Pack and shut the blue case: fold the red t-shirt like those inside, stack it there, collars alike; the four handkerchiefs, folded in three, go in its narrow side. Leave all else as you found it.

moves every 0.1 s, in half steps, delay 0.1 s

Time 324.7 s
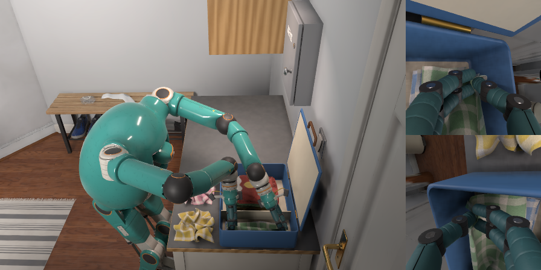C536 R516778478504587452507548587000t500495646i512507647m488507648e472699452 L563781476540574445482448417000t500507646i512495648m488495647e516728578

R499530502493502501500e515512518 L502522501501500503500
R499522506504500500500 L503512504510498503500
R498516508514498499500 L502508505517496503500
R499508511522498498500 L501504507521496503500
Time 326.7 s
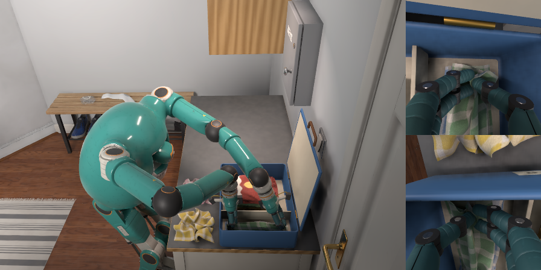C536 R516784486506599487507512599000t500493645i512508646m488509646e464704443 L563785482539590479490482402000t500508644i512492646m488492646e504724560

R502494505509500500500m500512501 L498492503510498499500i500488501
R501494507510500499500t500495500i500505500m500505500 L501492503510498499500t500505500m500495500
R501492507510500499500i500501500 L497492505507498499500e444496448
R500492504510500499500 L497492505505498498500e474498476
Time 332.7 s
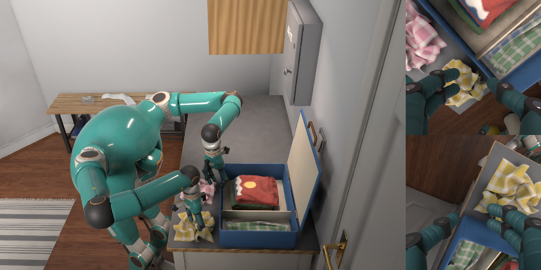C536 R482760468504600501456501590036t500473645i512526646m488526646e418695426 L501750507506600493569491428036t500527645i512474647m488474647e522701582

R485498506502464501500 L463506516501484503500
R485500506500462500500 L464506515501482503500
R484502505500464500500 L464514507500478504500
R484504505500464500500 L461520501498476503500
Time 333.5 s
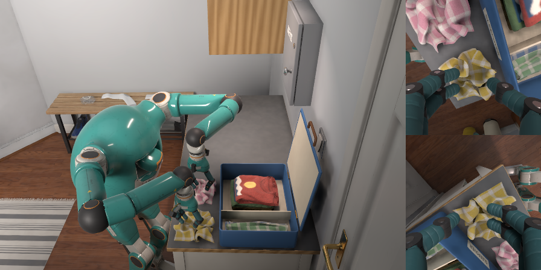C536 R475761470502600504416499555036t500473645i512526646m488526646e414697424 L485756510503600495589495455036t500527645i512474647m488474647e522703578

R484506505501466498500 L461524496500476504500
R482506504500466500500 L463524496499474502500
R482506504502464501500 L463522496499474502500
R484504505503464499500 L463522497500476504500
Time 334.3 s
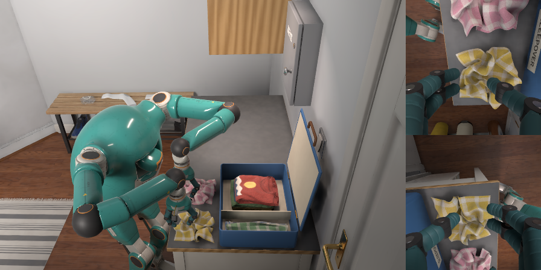C536 R468763472500600507400500507036t500473645i512526646m488526646e410699422 L469766508500600495599500490036t500527645i512474647m488474647e519708569

R500500500
hold
hold
hold
L497520498502488501500
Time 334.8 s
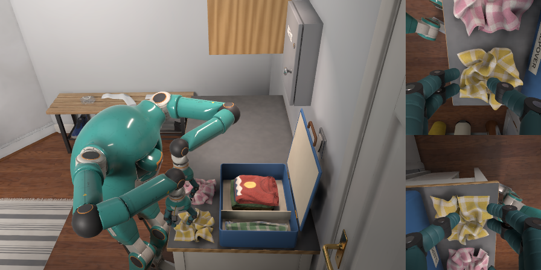C536 R468763472501600507400500506036t500473645i512526646m488526646e409699422 L469766509500600495600499490036t500527645i512474647m488474647e518708568

L495542497503474502500
R500500500 L495552497504468500500
L495550497504468500500
L492550498504470500500
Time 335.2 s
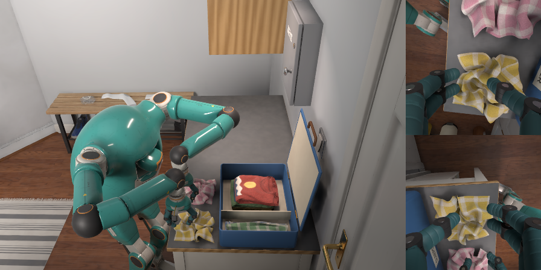C536 R468763472500600507400500507036t500473645i512526646m488526646e409699422 L468774508500600497600500509036t500527645i512474647m488474647e518712566

L494548499504472500500
L497544498503478499500
L498544499500486500500
L497542501500490500500
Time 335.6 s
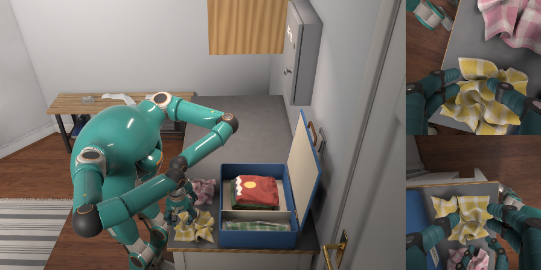C536 R468763472500600507400500507036t500473645i512526646m488526646e410699422 L466785508500600500596500527036t500527645i512474647m488474647e517718564

L497540501500492500500e498518499
L498528499
L500518500
L500516500
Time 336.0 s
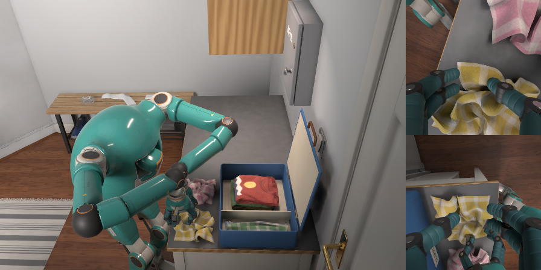C536 R468763472501600507400500507036t500473645i512526646m488526646e409699422 L466792508500600500595500531036t500527645i512474647m488474647e516722563

L500514500
L500508500
hold
L502502501500498500500
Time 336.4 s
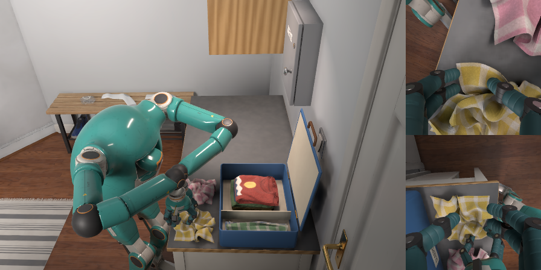C536 R468763472501600507400500507036t500473645i512526646m488526646e409699422 L466794508500600500595500531035t500527645i512474646m488475646e516724563

hold
hold
hold
hold
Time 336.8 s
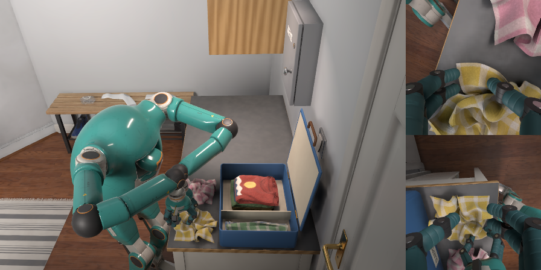C536 R467763472500600507400500507036t500473645i512526646m488526646e409699422 L466794508500600500595500532036t500527645i512474647m488474646e516724563

hold
L503502502t500496500i500504500m500503500
L506502501t500495500i500505500m500504500
L508502502m500505500
L508502502t500495500i500505500m500505500
L507502504t500495500i500505500m500505500
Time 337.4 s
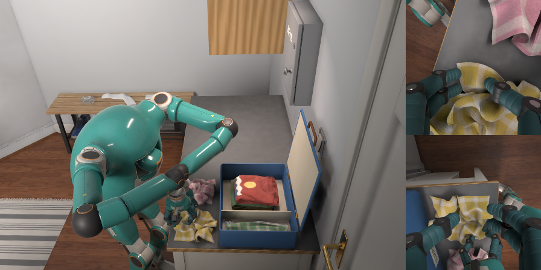C536 R467763472501600507400500507036t500473645i512526646m488526646e409699422 L467794508500600500595500532028t500522645i512477647m488478646e516724564

L507502504t500496500i500505500m500505500
L507502504t500495500i500506500m500505500
L507502504t500495500i500506500m500505500
L508502502t500495500i500506499m500505500
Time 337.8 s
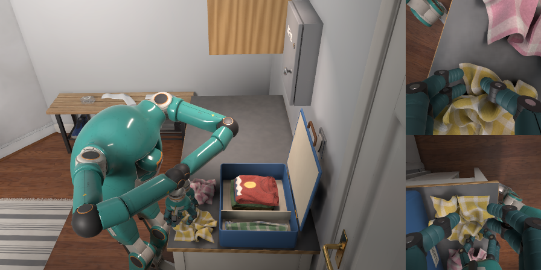C536 R467763472501600507400500507036t500473645i512526646m488526646e409699422 L468794508500600500595500532018t500517645i512480647m488484647e517724565

L508502502t500495500i500506499m500505500
L507502504t500495500i500506499m500505500
L507502504t500496500i500505500m500505500
Lt500495500i500504500m500506499
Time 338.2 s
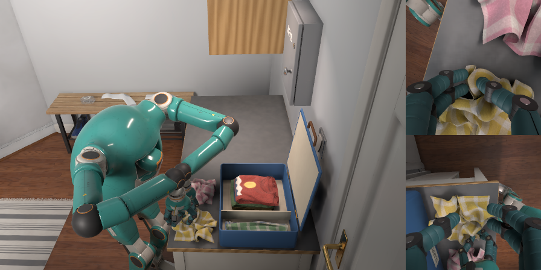C536 R468763472501600507400500507036t500473645i512526646m488526646e409699422 L469794509500600500595500532009t500512646i512486646m488486647e517724566

Lt500495500i500505500m500508499
Lt500495500i500505500m500507499
Lt500495500i500505500m500507499
Lt500499500i500505500m500508499
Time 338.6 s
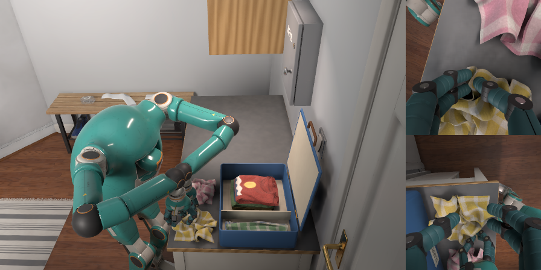C536 R468763472501600507400500507036t500473645i512526646m488526646e409699422 L470794509500600500595500532000t500508646i512491647m488490648e517723566

Li500505500m500507499
Li500506500m500508499
R500502500 Lt500499499i500507499m500503498
R498510503 L503496504500502500500t500492497i500506498m500507497
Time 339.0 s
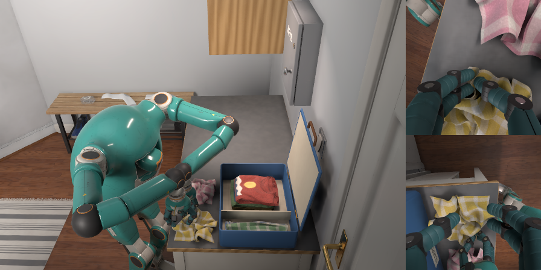C536 R467763472501600507400500507036t500473645i512526646m488526646e409699422 L470793509500600500595500532000t500509647i512494648m488494648e517723566

R493518508 L502488505500504500500t500481491i500513493m500515493
R492522510497500501500 L502480505500506500500t500473485i500519489m500522489
R492524510e508500502 L499476506500506500500t500477487i500517490m500519490
R490528513497500501500e511506501 L498474515500512500500t500479488i500515492m500518491
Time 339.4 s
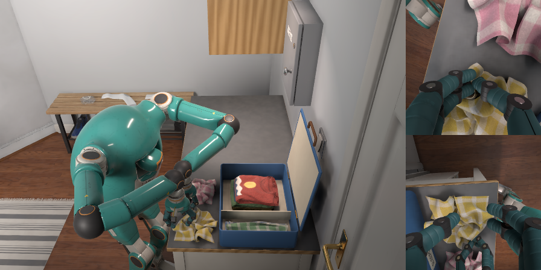C536 R466767474500600506400500507036t500473645i512526646m488526646e410700422 L470791510500600500596500529000t500507646i512496647m488495647e518722567

R492530518496500500500e517510503 L497470526500520500500t500480489i500514493m500517492
R491534520496500500500 L498468533500524500500t500481490i500513493m500516492
R491530520496500500500 L498464533500526500500t500482490
R489536519495500502500 L496470537502526501500t500482491i500512494m500515493
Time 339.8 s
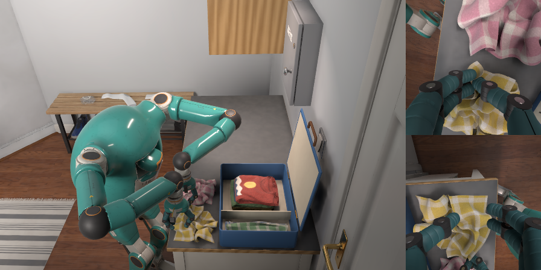C536 R464774477500600503400500507036t500473645i512526646m488526646e413702422 L470784516500600499599500514000t500507646i512496647m488495647e520718570

R490530517496500500500 L496472532502524501500
R494520510 L498482520502514501500t500483491
hold
hold
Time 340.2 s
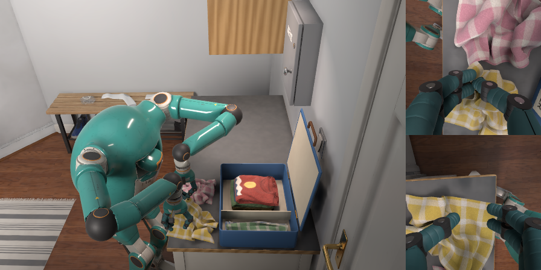C536 R463779480500600500400500507036t500473645i512526646m488526646e417705423 L469779521500600500600500501000t500507646i512496647m488495647e521714575

Lm500514493
hold
R498502503500502500500
R484518516500512504500
R468534528502522508500
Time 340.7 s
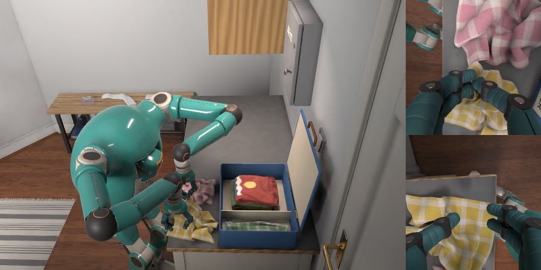C536 R463779480500600500400500507036t500473645i512526646m488526646e417705423 L469779521500600500600500501000t500507646i512496647m488495647e521714575

R461542533501526510500
R462542531501526510500
R475538520502516505500
R492532507
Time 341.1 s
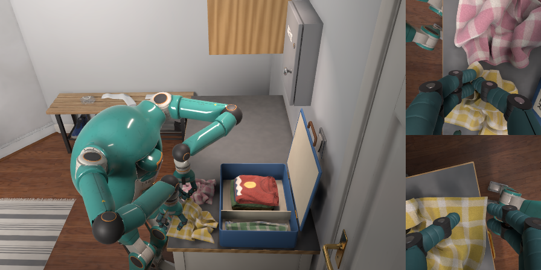C536 R455787487494600501403493524036t500473645i512526646m488526646e421711424 L469779521500600500600500501000t500507646i512496647m488495647e521714575

R499524502
R500518500
R500510500
hold
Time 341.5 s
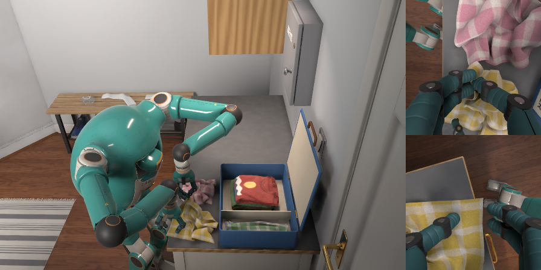C536 R454793488493600502404493527036t500473645i512526646m488526646e422715424 L469779521500600500600500501000t500507646i512496647m488495647e521714575

hold
R503502499
R505502498
R514502496t500499501
R519500495t500498501
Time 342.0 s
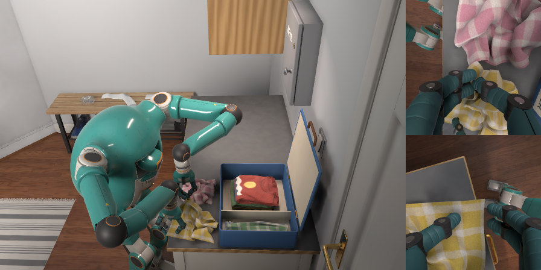C536 R454793488493600502404493527034t500475645i512526646m488526646e422715425 L469779521500600500600500501000t500507646i512496647m488495647e521714575

R522500494t500497501
R519502495498500499500t500497501e509494505
R515502494497500494500t500496501
R511504497496500486500
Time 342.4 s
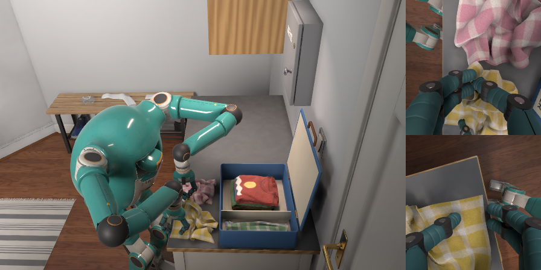C536 R458793487493600502404493527034t500475645i512526646m488526646e424714425 L469779521500600500600500501000t500507646i512496647m488495647e521714575

hold
hold
hold
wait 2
Rt500497500
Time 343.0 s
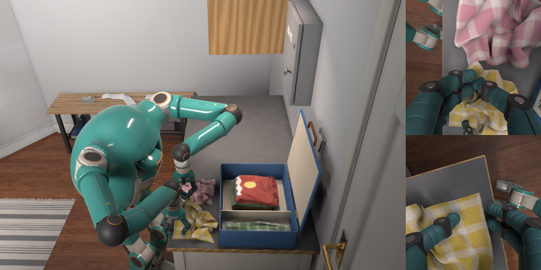C536 R460794486500600500404500527036t500473646i512526646m488526646e423714425 L469779521500600500600500501000t500507646i512496647m488495647e521714575

hold
R501502498500496500500
R500502496500486500500
R498502495500476500500
R499502493500472500500t500504499i500497499m500497499
R498502495500476500500t500510498i500493499m500493499
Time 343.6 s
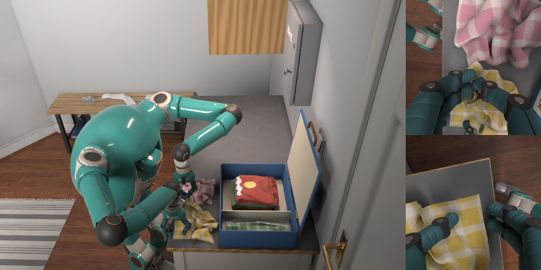C536 R460794485500600500402500518037t500471645i512526646m488526646e423714425 L469779521500600500600500501000t500507646i512496647m488495647e521714575

R499502497500486500500t500514496i500491498m500490498
hold
Rt500504500i500496500m500496500
Rt500494503i500503502m500503502
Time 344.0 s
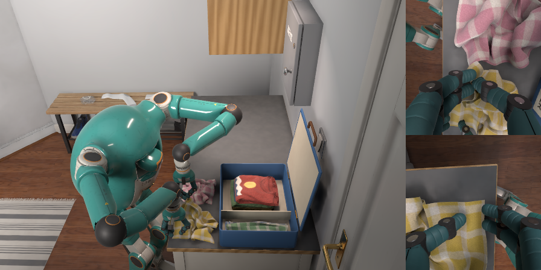C536 R460794485500600500400500506017t500483642i512518644m488518645e422714425 L469779521500600500600500501000t500507646i512496647m488495647e521714575

hold
Rt500496502i500502501m500502501
hold
Rt500504499i500496499m500497499
R503502499t500515494i500488496m500488496
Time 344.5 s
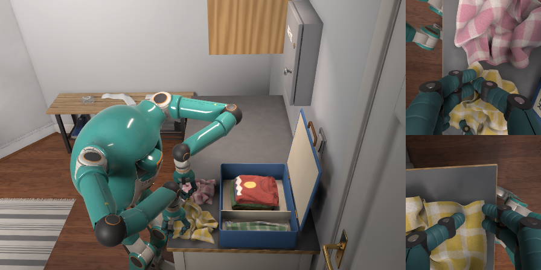C536 R460794485500600500400500506022t500480645i512519646m488519646e422714425 L469779521500600500600500501000t500507646i512496647m488495647e521714575

R505500498t500526488i500479492m500479492
R507500499t500528485i500477490m500477490
R506500501t500519489i500482492m500482492
R506500501t500513494i500487495m500486494
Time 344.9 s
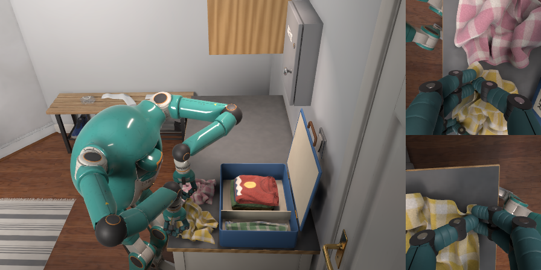C536 R461794485500600500400500506000t500500636i512503640m488504641e422714425 L469779521500600500600500501000t500507646i512496647m488495647e521714575

R507500499i500487495m500486494
R507500499t500485509i500509506m500509506
R507500499t500490508i500505505m500505505
R507500499t500492507i500503504m500502504
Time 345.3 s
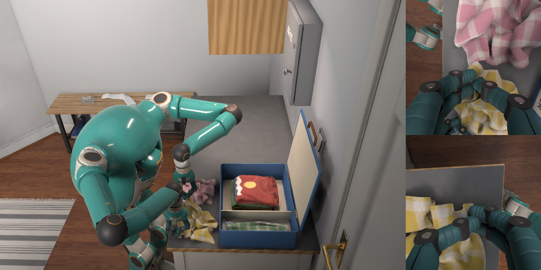C536 R462794485500600500400500506000t500500639i512503643m488504643e423714425 L469779521500600500600500501000t500507646i512496647m488495647e521714575

R504500500t500498503i500498501m500498501
R504500500t500503501i500496500m500496500
R504502500t500504500i500495500m500494500
Rt500505500i500495500m500495500
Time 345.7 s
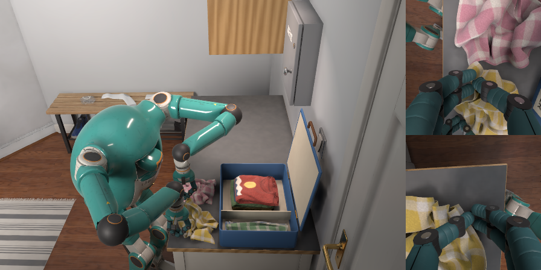C536 R463794484500600500400500506000t500493645i512505646m488506647e424714425 L469779521500600500600500501000t500507646i512496647m488495647e521714575

Ri500497499
R500500500t500515492i500488494m500488494
R500502500t500527483i500478488m500478488
Rt500532476i500473484m500473483
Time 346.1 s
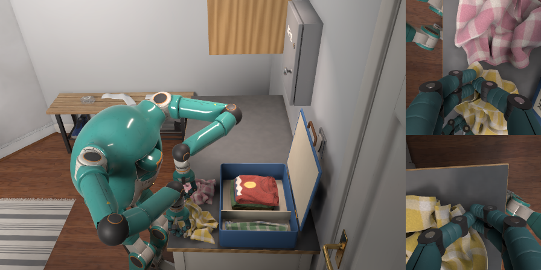C536 R463793485500600500400500506000t500496646i512503647m488503647e424714425 L469779521500600500600500501000t500507646i512496647m488495647e521714575

Rt500530478
Rt500526480m500477485
Rt500521484i500483489m500483489
Rt500517487i500486491
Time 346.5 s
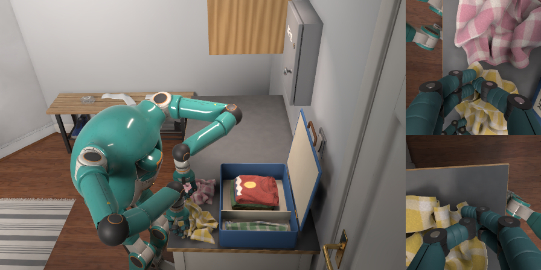C536 R463794485500600500400500506000t500508639i512492641m488492641e424714425 L469779521500600500600500501000t500507646i512496647m488495647e521714575

Rt500518486i500485490m500485491
Rt500516488
Rt500516489
R500496500t500513491i500488492m500488492
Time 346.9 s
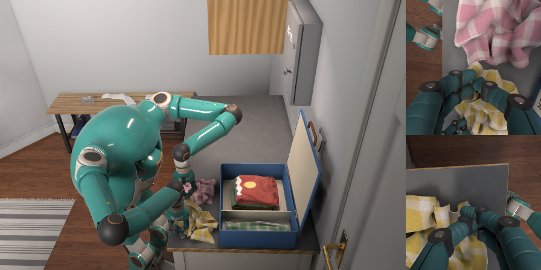C536 R463794485500600500400500506000t500511638i512492641m488492642e424714425 L469779521500600500600500501000t500507646i512496647m488495647e521714575

R503486499t500498499i500504500m500504500
R504478500t500477505i500519503m500519503
R504476500t500466507i500531505m500532505
R504478500t500466508i500529505m500530505
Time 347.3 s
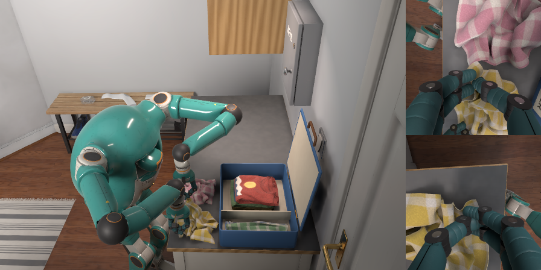C536 R464790485500600500400500506000t500507637i512496640m488496641e424712425 L469779521500600500600500501000t500507646i512496647m488495647e521714575

R505478498t500472509i500527506
R505482498t500479505i500518503m500517503
R504490500
R504496500
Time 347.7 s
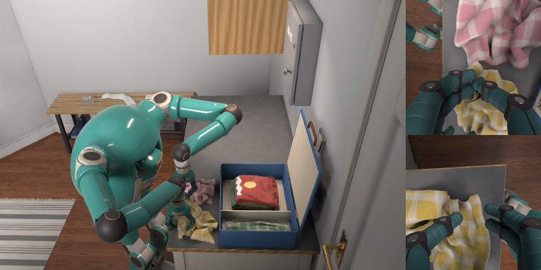C536 R465786484500600500400500506031t500475646i512524646m488524646e423710425 L469779521500600500600500501000t500507646i512496647m488495647e521714575

R504500500
R504500500m500501500
hold
hold
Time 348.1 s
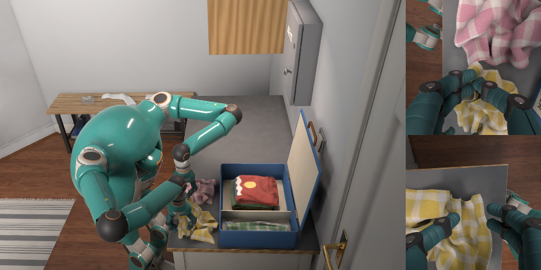C536 R466786484500600500400500506035t500473646i512525646m488526646e424710426 L469779521500600500600500501000t500507646i512496647m488495647e521714575

hold
R496510500499498502500
R489520499500496504500
R487524499500496504500
R489522499501496503500
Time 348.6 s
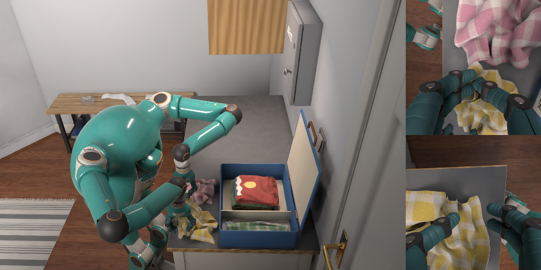C536 R464789484497600500400497504035t500473646i512525646m488526646e424711426 L469779521500600500600500501000t500507646i512496647m488495647e521714575

R494518499
R498516499
R500516500
R500514500
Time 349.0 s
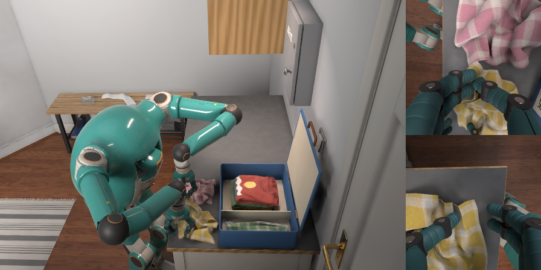C536 R463792484497600500400497503035t500473646i512525646m488526646e424713426 L469779521500600500600500501000t500507646i512496647m488495647e521714575

hold
hold
hold
R498488499500502500500t500503500i500497500m500496500 L503484499500502500500
R497472496501504498500i500498500m500498500 L504468500500504500500
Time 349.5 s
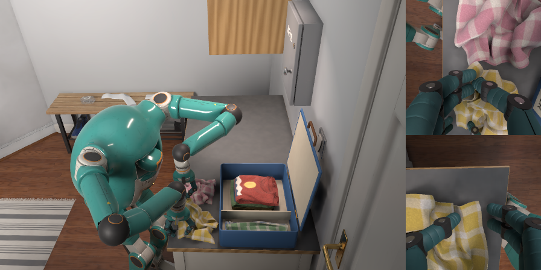C536 R463793484497600500400497503035t500474645i512525646m488526646e424714426 L469779521500600500600500501000t500507646i512496647m488495647e521714575

R498462495500504496500i500498500m500497500 L504460500500504500500
R499462493500506496500t500504499i500497499m500497499 L504460500500506500500
R504458484501516494500t500509497i500493498m500492498 L511444497494510494500
R510456474502526492500t500502500i500499500m500499500 L518426496489514491500
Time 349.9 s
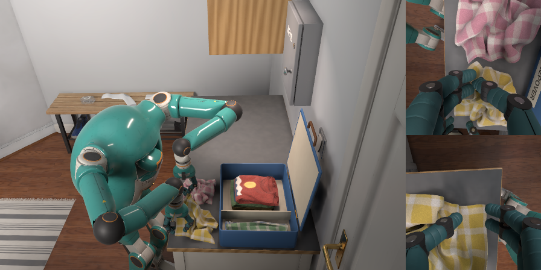C536 R463786483500600500400500506029t500477645i512523646m488523646e421710424 L470771521500600500600500498000t500507646i512496647m488495647e522709576

R512456470502530492500t500505499i500496500m500496500e463468489 L520418497487516490500
R512456470504532493500t500495502i500503501m500503501e462468490 L520418497488518489500
R513456468505532491500i500502501 L520418497486518488500
R513456468505530491500 L521418496486518488500
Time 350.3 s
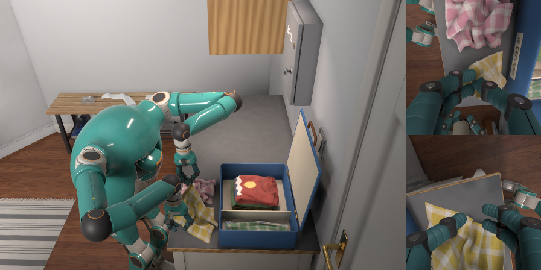C536 R466777477506600502404506527020t500482644i512519646m488519646e413704422 L474755520507599490599492486000t500507646i512496647m488495647e521699581

R513456468507530492500 L521420496489516487500
R513456468507530492500 L521418496489516487500
R513456468507530492500 L520418497489516487500
R513456468507530492500 L520418497489516487500
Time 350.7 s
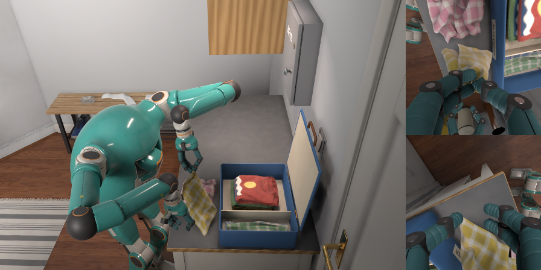C536 R468767470513599504413510549027t500477645i512522646m488522646e405699420 L479737519514597480595481475000t500507646i512496647m488495647e520689587

R513456468508530490500 L521418496490516485500
R514458471509530491500 L524420495489518483500
R515468481508528490500 L527430488493520480500
R516478493508524490500 L535440483497524476500e486472504
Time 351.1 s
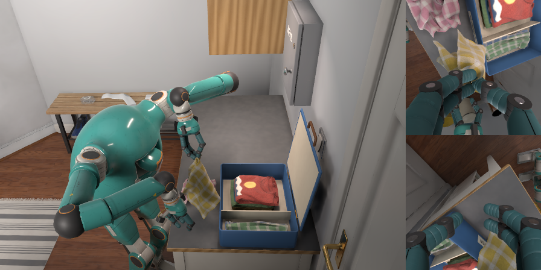C536 R471758464521598506427511567027t500477645i512522646m488522646e397696420 L484719518521593469589469466000t500507646i512496647m488495647e518682591

R515484497509520489500e487492502 L537446479501526473500
R515486497509520489500 L537446479501526473500
R517484498509520489500 L535444478502526471500
R516488500510520490500 L538448477504524472500e486472501
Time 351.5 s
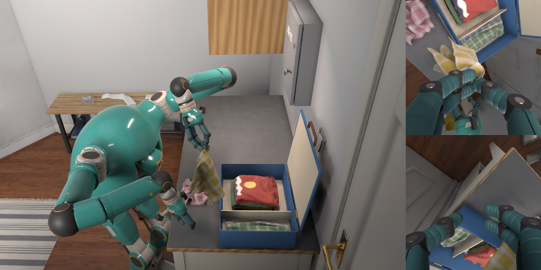C536 R475754463530595507440512579027t500477645i512522646m488522646e394695420 L492706514532588464573453451000t500507646i512496647m488495647e516677592

R516484500510520490500 L538448477504524472500e481464510
R514484499510520490500 L538446480505524471500e482468508
R516486500510520490500 L538448480506522469500
R517484498511520488500 L537444479506522469500
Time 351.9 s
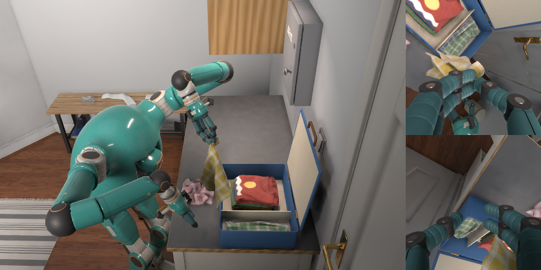C536 R479751463538592509454510588027t500477645i512522646m488522646e392695420 L500695509543581460552442438000t500507646i512496647m488495647e513671593

R515486497511520488500 L537448479507522472500
R516486500510520490500 L538450477509522471500
R524490514509516489500 L549472474515520474500t500484492
R533494527508512486500 L561496472517518477500
